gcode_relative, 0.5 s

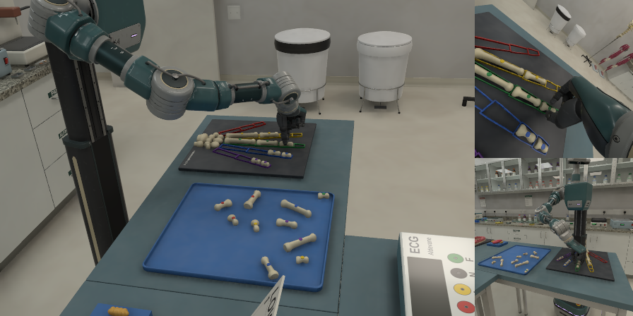R 486 232 40, -1 0 -100, -22 97 0, 8, tips 15 30 124, 16 62 126, 7 45 66, -10 42 58, -22 41 53. Base. Camera 1037 -984 687, -45 76 -47, 87 48 -6

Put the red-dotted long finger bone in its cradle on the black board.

G91 G1 X-3.0 Y-80.6 Z15.1 A-0.3 B0.0 C-29.7 S17.5
M100 (thumb) 0.0 -2.0 0.0
M100 (index) 0.4 1.6 0.2
M100 (middle) 0.0 -0.5 5.0
M100 (ring) 0.1 -0.6 5.5
M100 (little) -0.3 -0.6 3.1
